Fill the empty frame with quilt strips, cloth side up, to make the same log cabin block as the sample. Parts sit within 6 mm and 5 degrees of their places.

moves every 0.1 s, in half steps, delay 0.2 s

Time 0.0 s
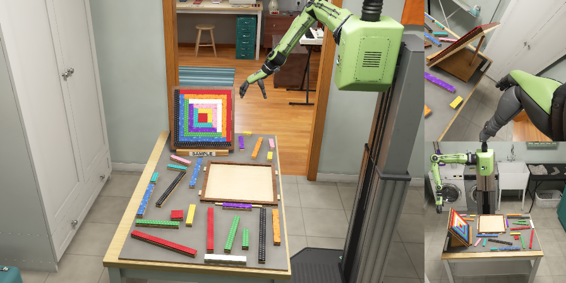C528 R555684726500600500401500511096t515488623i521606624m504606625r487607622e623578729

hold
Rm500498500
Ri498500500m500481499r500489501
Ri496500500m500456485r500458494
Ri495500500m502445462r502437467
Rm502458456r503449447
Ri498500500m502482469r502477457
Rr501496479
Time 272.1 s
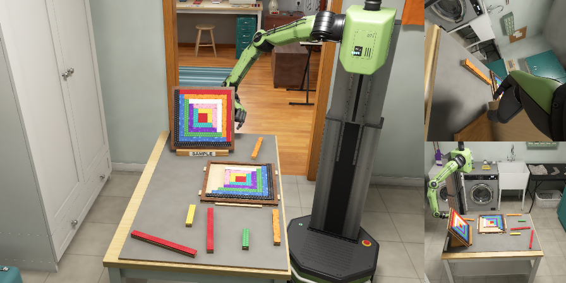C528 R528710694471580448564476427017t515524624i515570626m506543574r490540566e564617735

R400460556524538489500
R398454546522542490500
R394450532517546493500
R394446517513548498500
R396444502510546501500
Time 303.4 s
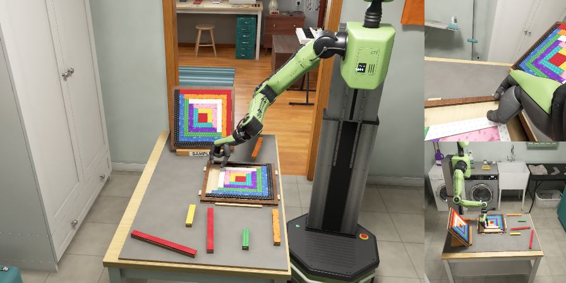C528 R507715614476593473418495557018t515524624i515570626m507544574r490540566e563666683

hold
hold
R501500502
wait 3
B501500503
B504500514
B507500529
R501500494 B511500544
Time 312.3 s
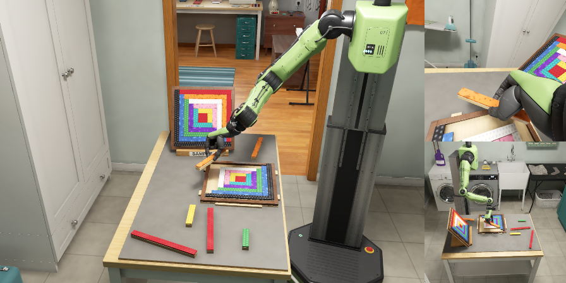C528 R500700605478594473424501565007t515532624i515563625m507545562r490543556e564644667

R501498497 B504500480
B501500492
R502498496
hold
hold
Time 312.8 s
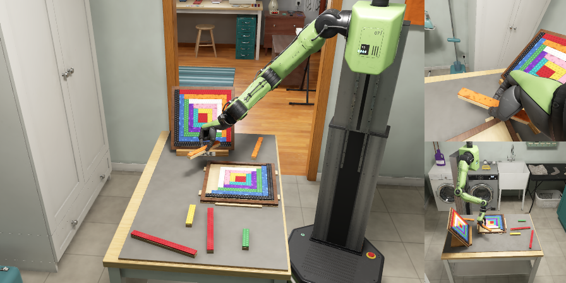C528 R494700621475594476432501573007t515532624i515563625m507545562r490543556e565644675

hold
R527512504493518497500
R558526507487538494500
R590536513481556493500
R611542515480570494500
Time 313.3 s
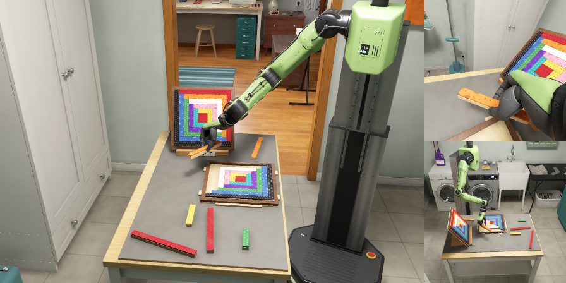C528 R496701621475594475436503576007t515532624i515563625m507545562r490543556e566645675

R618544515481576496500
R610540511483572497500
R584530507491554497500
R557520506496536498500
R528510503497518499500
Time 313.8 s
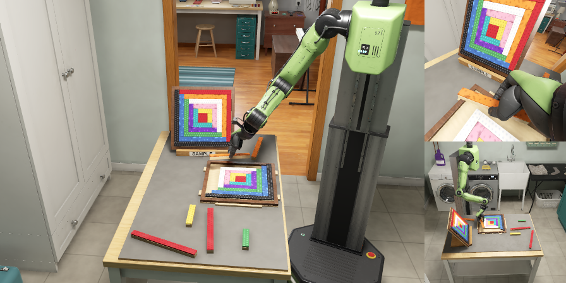C528 R524712625463590477492521597007t515532624i515563625m507545562r490543556e580654673

hold
R501500497
hold
hold
hold
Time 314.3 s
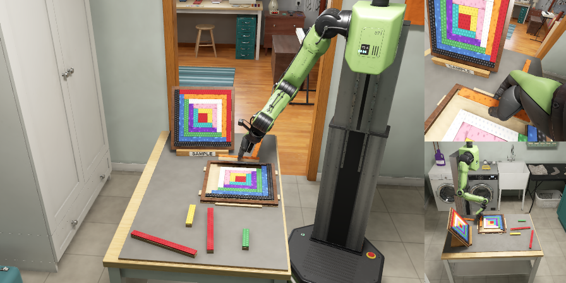C528 R531715626461590482509524597007t515532624i515563625m507545562r490543556e584657672

hold
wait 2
R498512494502502496500
R497522492504504492500
R498528494501502494500
R502528496496500498500
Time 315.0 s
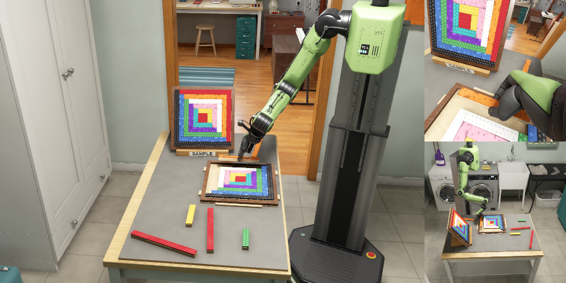C528 R531716626462591482510523597007t515532624i515563625m507545562r490543556e584657670

R503518493496500501500
R505506489496500501500
R507500486494500502500
R508498487
R510500493497500499500
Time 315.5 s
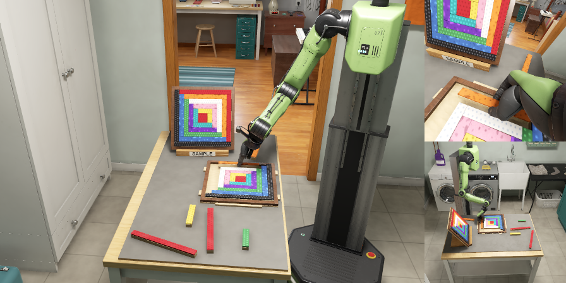C528 R531721624464591481511524596007t515532624i515563625m507545562r490543556e585658667

R511500498497500499500
R507500500
R503500501
hold
hold
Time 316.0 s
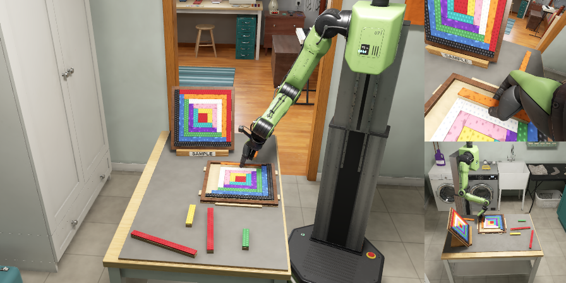C528 R533721622463590478511527596007t515532624i515563625m507545562r490543556e587658668

R501500502t501508498i501491498
Rt501500500i500499500
Rt500498500i500501500
Rt500497500i500502500
Rt500497500i500504500
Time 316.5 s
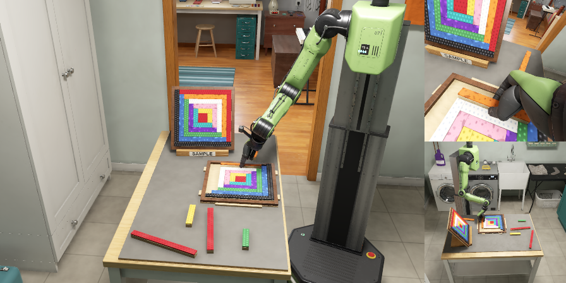C528 R534721622463590478511527596009t515531624i515564626m507545562r490543556e587658668

Rt500497500i500504500
Rt500496500m500499505r500498504
Rm500499506r500497506
Rm499500506r500498508
Rm499500506
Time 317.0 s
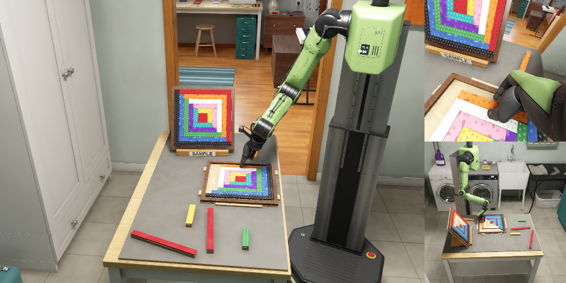C528 R534721622463590478511527596015t515527624i515569626m507545563r490542556e587658668

R500492500500500500500m500500505r500500504
R500480500501500502500m500499504
R504470517506486498500m500500502
R513466544516462492500m500500502r500500501
R520468563521444488500
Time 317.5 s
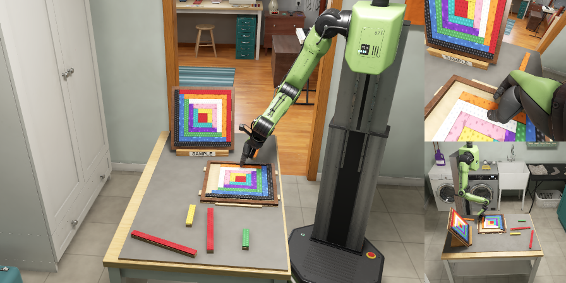C528 R534718622463590479510527596016t515525624i515570626m506543573r490540565e586658668

R525474570524438486500
R526480569525436483500
R527486566527438482500
R527490563527440482500
R529490562527442482500
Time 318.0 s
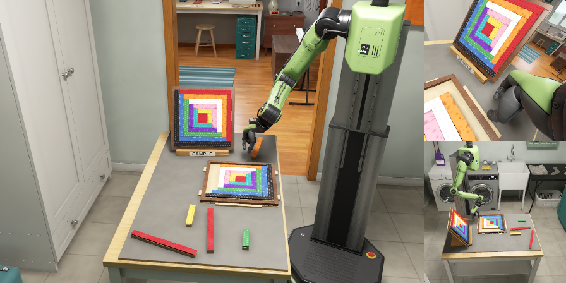C528 R541711640486598485459508591016t515525624i515570626m507543574r490540566e586652688

R529492562527442480500
R530492559529442478500
R530494557527444480500
R531494554526448478500
R525494546523456480500
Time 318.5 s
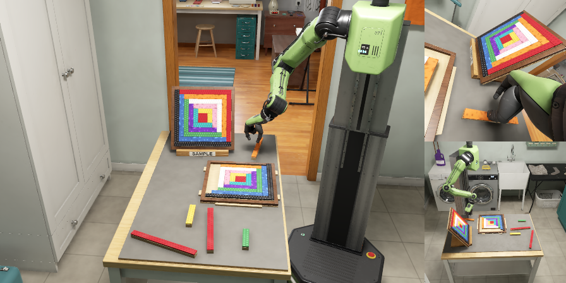C528 R550709658507599510417500556016t515525624i515570626m507543574r490540566e586640707

R518496531516468487500
R511498517509482492500
R506500506
hold
R500500500
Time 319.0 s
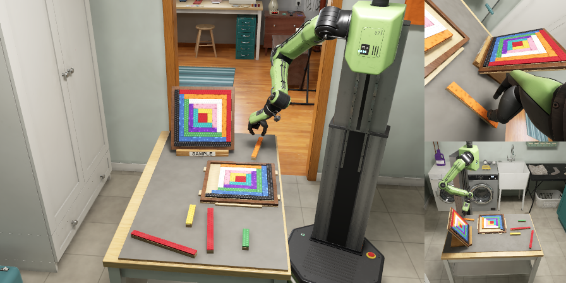C528 R555708668514595528404505528016t515525624i515570626m507543574r490540566e584631715

hold
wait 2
R500510500e500510500
R500526500e500526500
R502536499e500538500
R502536499e500538500
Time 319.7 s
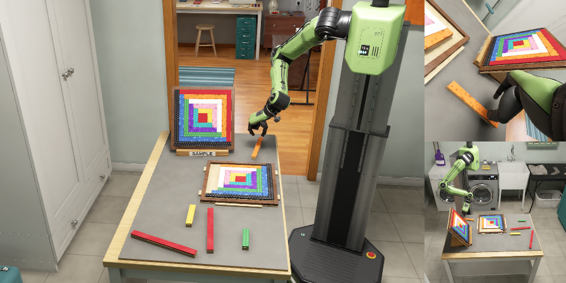C528 R555710668514595528404505528016t515525624i515570626m507543574r490540566e585631715

R502524499e500526500
hold
R500500500
hold
hold
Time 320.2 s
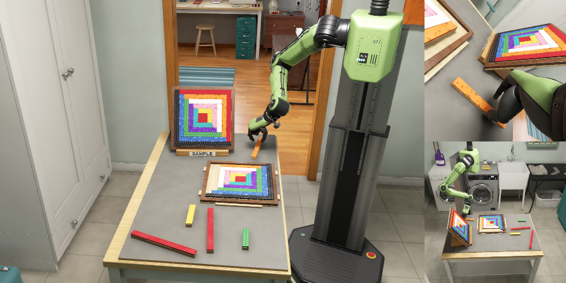C528 R555716668514595528404505528016t515525624i515570626m507543574r490540566e585639715

R500518500501500497500
R502534499498500494500
R502534499498500494500
R500528500499500496500
R499522498498500497500
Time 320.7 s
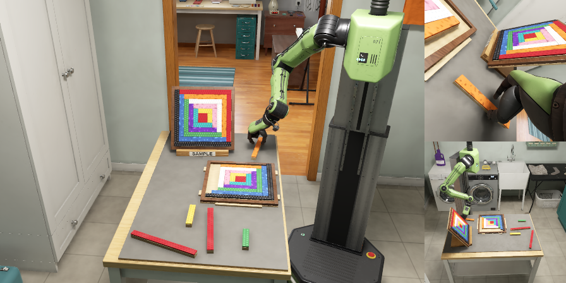C528 R556720668516595527404508528016t515525624i515570626m507543574r490540566e586641714

R500516500
R500508500
R500502500
hold
hold
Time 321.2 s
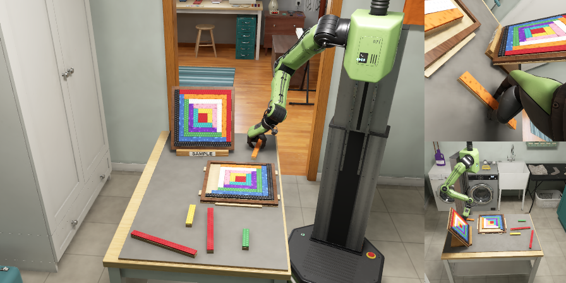C528 R555725668518595526405511529016t515525624i515570626m507543574r490540566e589644713

hold
Rt500504500i500494499
Ri500494500
Rt500504500i500494500
Rt500504500i500495500
Rt500504500i501494500
Rt500503499i501495499
Rt501510497i502489496m500500497r500500498
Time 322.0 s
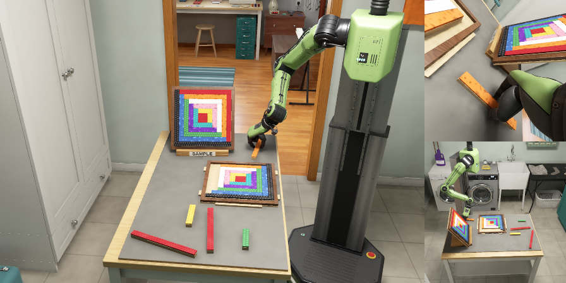C528 R555725668518595526405511528010t515529624i515564626m507544574r490540566e589643713

Rt501516495i502484494r500500497
R500498500t501517495i502484494m500500497
R502486499501498502500t502518495m500500497r500500497
R499472496502498503500m500500497r500500497
R485458477503500508500t502517495i503484495m500500497
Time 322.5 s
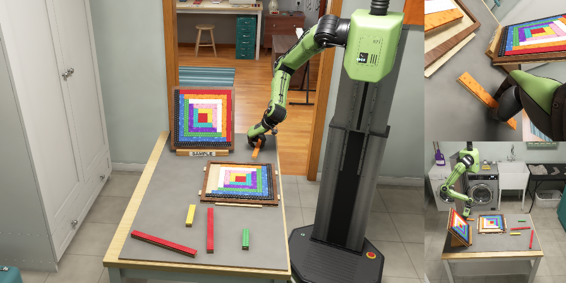C528 R555725668518595526405510528008t515530624i515561625m507544572r490540563e588643713

R468450452502498511500m500500497r500500497
R453458428503498508500
R441468414i502483494m500500497r500501497
R437476408501502502500
R437482408499504498500m500500497r500501498
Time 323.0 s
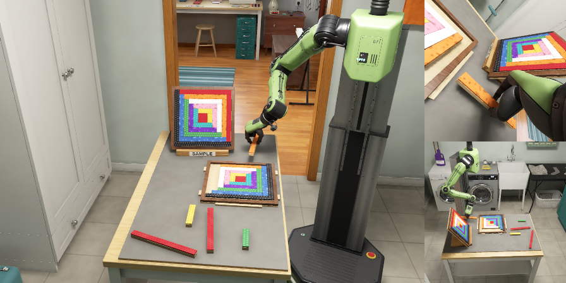C528 R549714658512595528404504527007t515530624i516562626m507544567r490540559e583645708

R433488410498504497500
R431494409498502494500
R427498411498498489500m500501499r500501499
R424502414499492488500
R419506417498488487500
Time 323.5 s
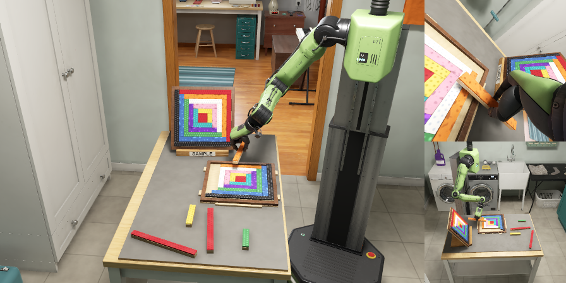C528 R530710633515595528405507530007t515530624i515562626m507544564r490541557e575657681

R419510421497484485500
R424514428497482485500
R435518438496482486500
R454514456496484491500
R472508473497488495500
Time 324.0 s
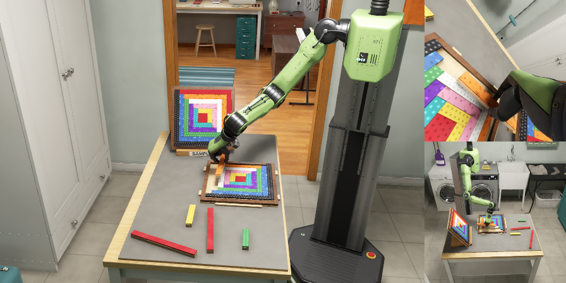C528 R509713611526592529404521519008t515530624i515562626m507545563r490542556e566656651

R488504489
hold
hold
hold
hold
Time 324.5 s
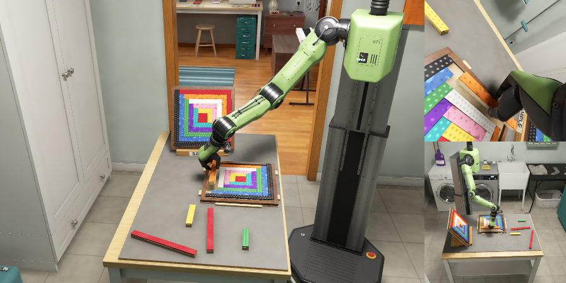C528 R502715604529591530404527510008t515530624i515562626m507545563r490542556e563652641

R498498501
hold
hold
R500500500
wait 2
R500512500498500501500
R503524501497498502500
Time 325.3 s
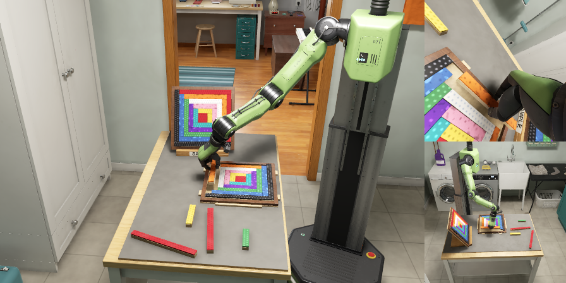C528 R502715604528591530404527510008t515530624i515562626m507545563r490542556e563652641

R503530501497498499500
R502530499498500497500
R508518494
R514506493
R514500493499500498500
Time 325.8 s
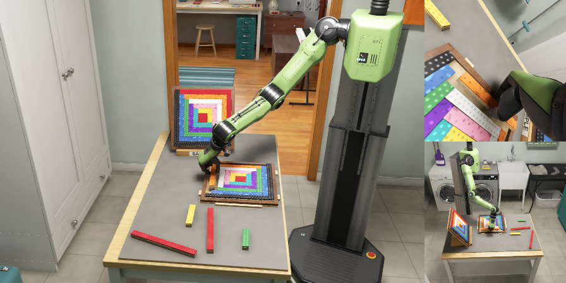C528 R502721604529592528404527509008t515530624i515562626m507545563r490542556e564652640

R511498491501500497500
R504498488499500496500
R499500488
hold
R499500498
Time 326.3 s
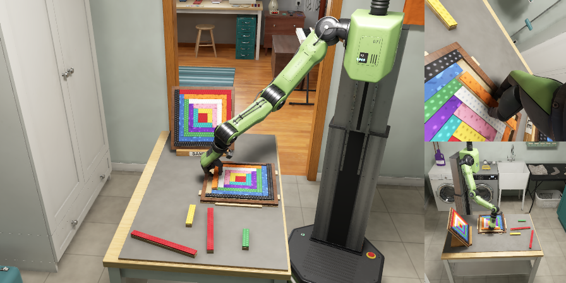C528 R505721602531591528405530509008t515530624i515562626m507545563r490542556e564652638

hold
hold
R500500500t502513496i502487496r500501500
Rt501504499i501496499r500501500
Rt500499500i500501500r500499500
Rt500498500i500502500r500499500
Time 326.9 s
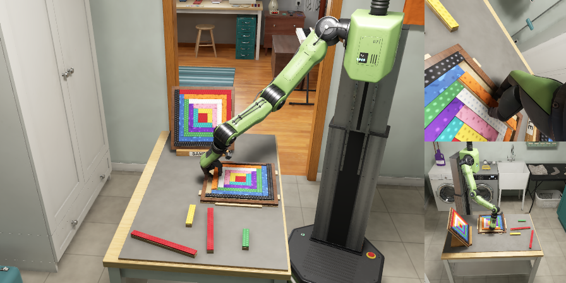C528 R505722601531591527405530509008t515530624i515562626m507545563r490543556e564652637

Rt500497500i500503500
Rt500496500i500504500
Ri500505500m500498503r500499504
Rm500498507r500499505
Rm499499509r500499505
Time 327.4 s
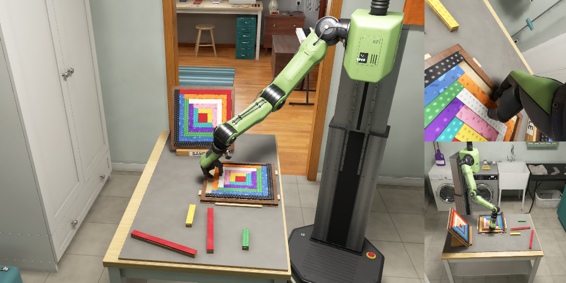C528 R505722601531591527405530509013t515527624i515566626m507545563r490542556e564652637

Rr500499506
R500498500r500499505
R500484500m500500502
R494470506501504504500m500500502r500500502
R463466534494520520500
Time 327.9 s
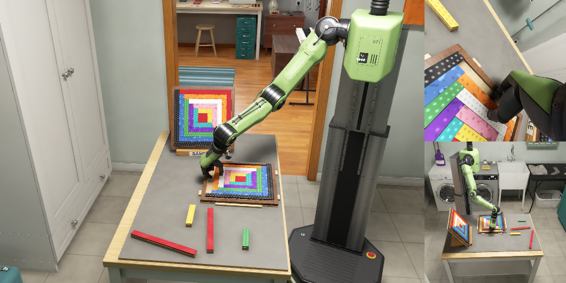C528 R505722601531591527405530509016t515525624i515570626m506543572r490540564e564652637

R429472563487534538500
R419486580478538546500
R425500583474534544500
R446504567479524533500
R467502544484514523500
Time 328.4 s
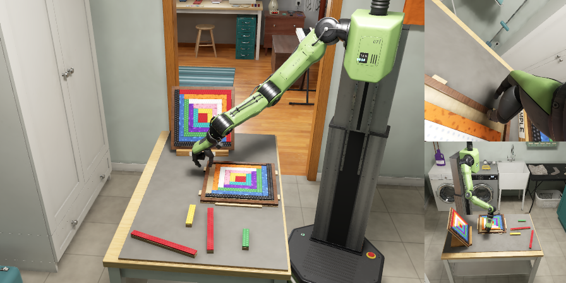C528 R491715613513598514404508527016t515525624i515570626m506543574r490540566e561652651

R484500520
hold
R501500502500500500500
hold
B501500501
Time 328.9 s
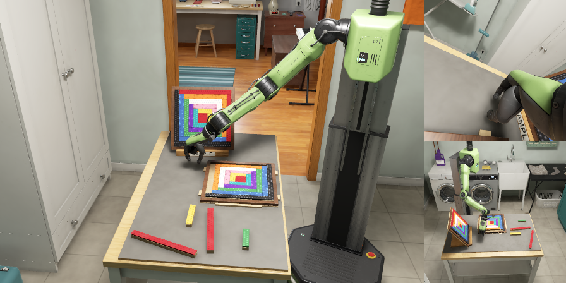C528 R482716622496600501408495539016t515525624i515570626m506543574r490540566e560651662

B505500509
B512500523
R498500494 B521501540
B529501554
R501502490 B534502562
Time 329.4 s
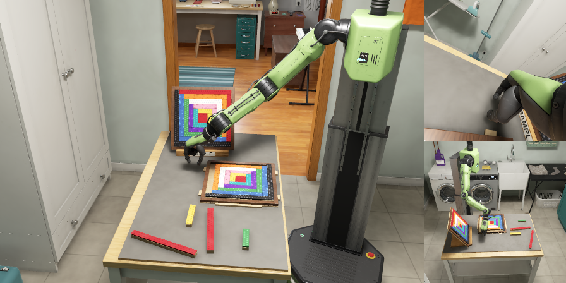C528 R482716616495600501407495536016t515525624i515570626m506543574r490540566e559651657

B536502567
B536502566
B534502562
B529502554
R501498502 B522501541
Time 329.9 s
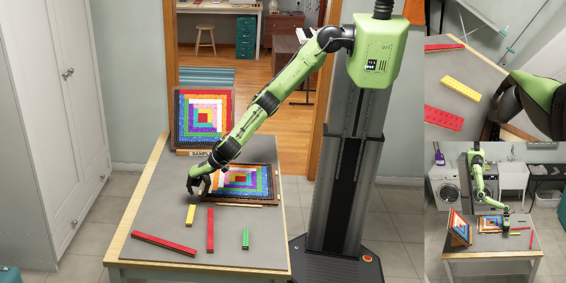C528 R489716556496600500401496513016t515525624i515570626m506543574r490540566e555651615

B515501525
R500498507 B506500510
R498498508
hold
hold
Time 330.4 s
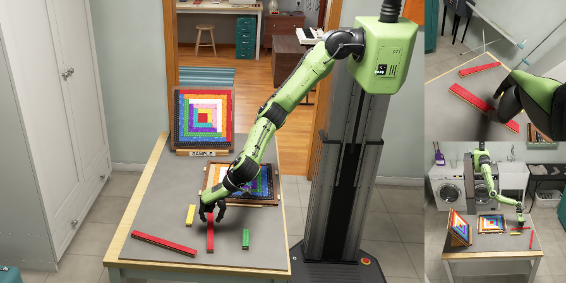C528 R500716523496600500400496500016t515525624i515570626m506543574r490540566e556651591

hold
hold
hold
hold
R501516497501500497500
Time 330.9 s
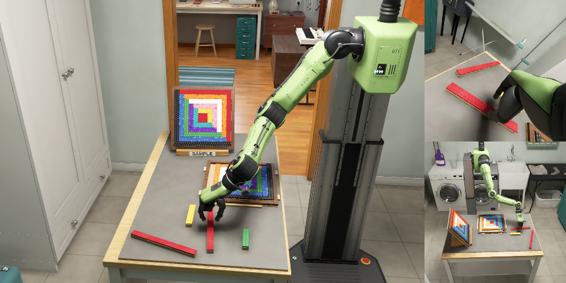C528 R499716524495600499400495500016t515525624i515570626m506543574r490540566e556651592

R499532491500500493500
R500536493
R499528498498500497500
R498522501
R499514503499500498500
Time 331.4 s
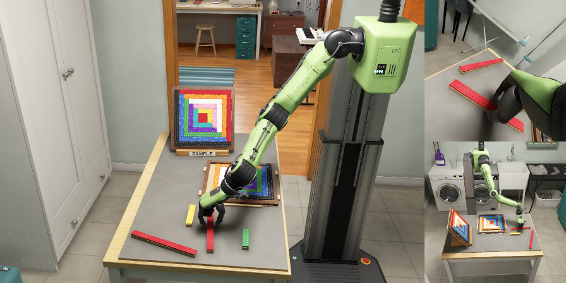C528 R499721523499600499400499500016t515525624i515570626m506543574r490540566e558651588

R501508502
hold
hold
hold
hold
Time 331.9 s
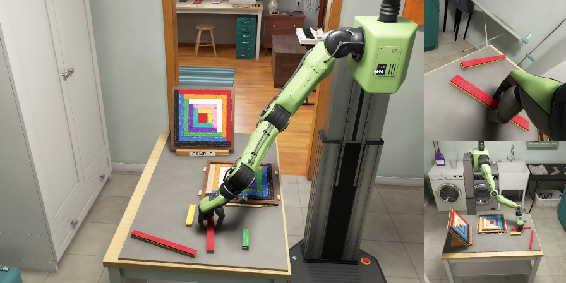C528 R499725524501600498400501500016t515525624i515570626m506543574r490540566e559651586

hold
Rt500505500i500493499
hold
Ri500494500
Rt500504500i500496500
